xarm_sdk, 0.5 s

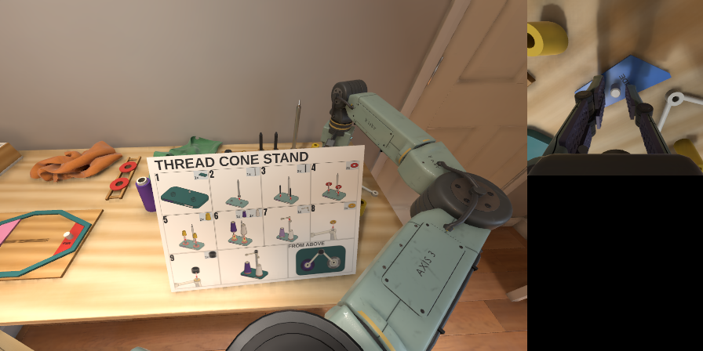R 832 4 33, 0 0 -100, -19 -98 0, 28. Base. Camera 233 28 509, 68 25 -69, 34 -94 0
arm.set_servo_cartesian([832.2, 4.0, 32.8, 179.8, 0.1, -11.2])
arm.set_gripper_position(195)
base.move(0.0, 0.0, 0.0)

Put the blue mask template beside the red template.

arm.set_servo_cartesian([832.3, 3.7, 25.8, 179.9, 0.1, -11.2])
base.move(0.0, 0.3, 0.0)
